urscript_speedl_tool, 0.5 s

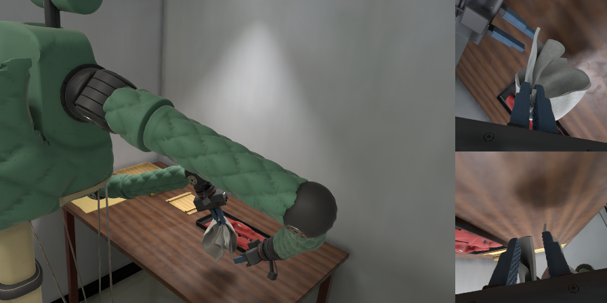R 125 857 1189, -57 64 51, -67 0 -75, 30. L 44 737 1234, 46 89 4, -88 45 17, 6. Base. Camera 957, 3 35 94, 100 -9 0

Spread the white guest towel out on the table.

speedl(in_tool([-0.042, 0.005, 0.065, 0.00, 0.00, 0.00]), a=5) # right
rq_move(192) # right
speedl(in_tool([0.000, 0.000, 0.000, 0.00, 0.00, 0.00]), a=5) # left
rq_move(244) # left
set_base([0.000, 0.000, 0.000])
